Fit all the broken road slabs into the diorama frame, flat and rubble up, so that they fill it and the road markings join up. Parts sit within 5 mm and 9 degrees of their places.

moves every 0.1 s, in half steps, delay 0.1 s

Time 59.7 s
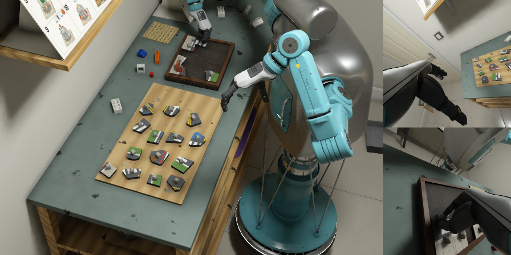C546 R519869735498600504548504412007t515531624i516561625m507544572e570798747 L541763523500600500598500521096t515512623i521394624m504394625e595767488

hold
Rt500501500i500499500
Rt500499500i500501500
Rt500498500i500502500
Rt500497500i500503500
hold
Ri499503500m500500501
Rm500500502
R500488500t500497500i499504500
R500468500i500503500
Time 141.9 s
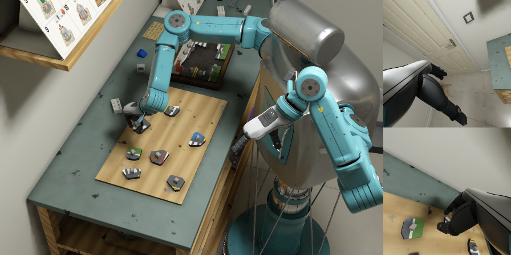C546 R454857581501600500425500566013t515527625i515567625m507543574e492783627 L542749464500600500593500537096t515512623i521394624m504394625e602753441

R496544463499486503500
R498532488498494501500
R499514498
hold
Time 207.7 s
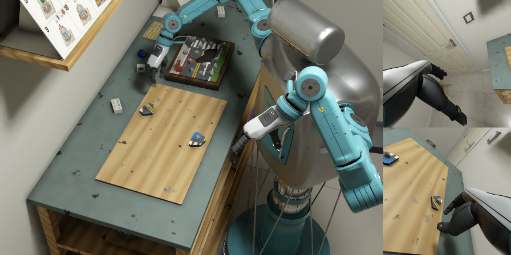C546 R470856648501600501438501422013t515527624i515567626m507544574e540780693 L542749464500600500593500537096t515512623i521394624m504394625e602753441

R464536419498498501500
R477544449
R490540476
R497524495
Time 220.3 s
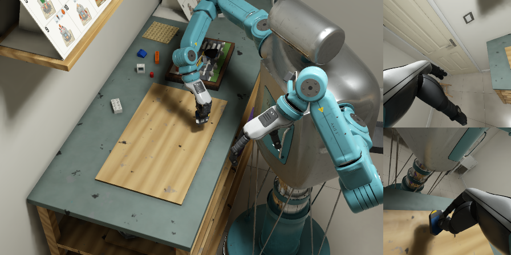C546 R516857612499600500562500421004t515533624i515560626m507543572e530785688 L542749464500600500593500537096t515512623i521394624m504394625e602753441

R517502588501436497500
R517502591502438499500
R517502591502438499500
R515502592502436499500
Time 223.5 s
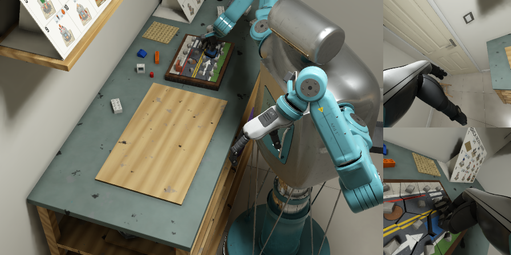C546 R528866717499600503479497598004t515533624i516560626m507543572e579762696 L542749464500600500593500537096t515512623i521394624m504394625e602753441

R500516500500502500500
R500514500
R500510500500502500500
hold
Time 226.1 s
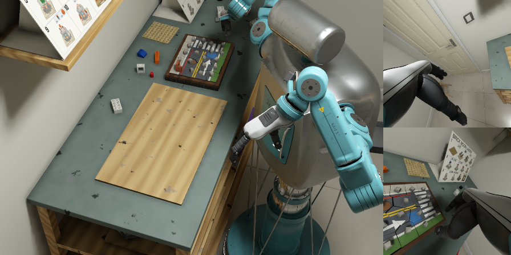C546 R541843712500600500480499598030t515516624i515578625m507543574e585734680 L542749464500600500593500537096t515512623i521394624m504394625e602753441

R504500498e492494498
Rt500499500e498500501
hold
hold
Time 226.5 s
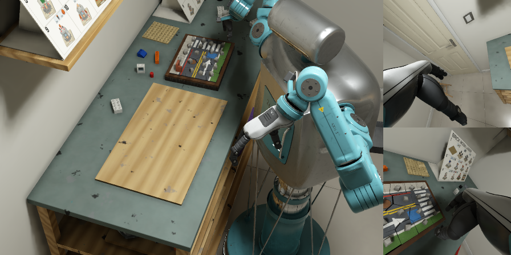C546 R542843712500600500480500598031t515515624i515579625m507543574e584733680 L542749464500600500593500537096t515512623i521394624m504394625e602753441

hold
hold
hold
hold
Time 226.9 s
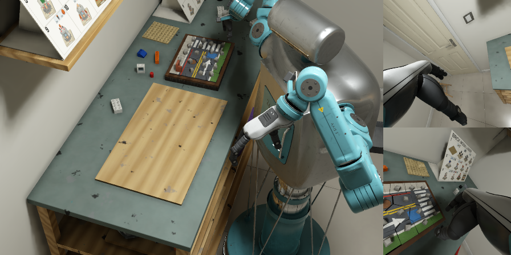C546 R542843712500600500480500598032t515515624i515579625m507543574e584733680 L542749464500600500593500537096t515512623i521394624m504394625e602753441

hold
hold
hold
hold
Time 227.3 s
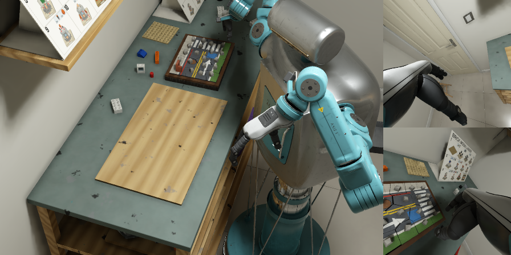C546 R542843712500600500480500598032t515515624i515579625m507543574e584733680 L542749464500600500593500537096t515512623i521394624m504394625e602753441

done
